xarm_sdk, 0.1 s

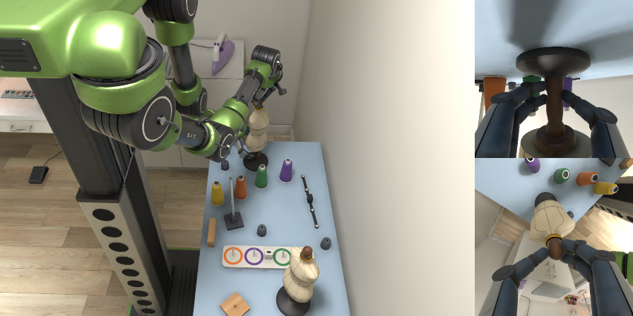R 333 378 1117, -25 11 -96, -71 -70 10, 17, tips 0 -16 144, 12 19 146, -12 17 146. L 325 380 830, 59 -67 -45, 78 62 11, 19, tips 0 19 145, 12 -19 145, -12 -15 146. Base. Camera 281 -705 1977, -2 68 -74, 100 3 0
right.set_servo_cartesian([333.4, 377.8, 1117.1, 173.8, 14.4, -46.8])
right.set_gripper_position(112)
right.move_thumb(0.0, -15.9, 144.1)
right.move_index(11.5, 18.9, 146.4)
right.move_middle(-11.5, 16.8, 145.8)
left.set_servo_cartesian([324.6, 380.1, 830.1, 166.0, 62.2, 115.9])
left.set_gripper_position(125)
left.move_thumb(0.0, 18.5, 144.7)
left.move_index(11.5, -19.2, 145.4)
left.move_middle(-11.5, -15.1, 145.8)
base.move(0.0, 0.0, 0.0)

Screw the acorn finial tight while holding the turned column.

right.set_servo_cartesian([333.4, 375.9, 1113.2, 174.2, 14.2, -70.7])
right.set_gripper_position(11)
right.move_thumb(0.0, -3.4, 138.6)
right.move_index(11.5, 6.0, 141.4)
right.move_middle(-11.5, 5.5, 141.6)
left.set_servo_cartesian([324.3, 380.2, 830.5, 165.6, 62.2, 115.6])
left.set_gripper_position(26)
left.move_thumb(0.0, -7.1, 132.5)
left.move_index(11.5, 1.0, 137.3)
left.move_middle(-11.5, 2.4, 138.1)
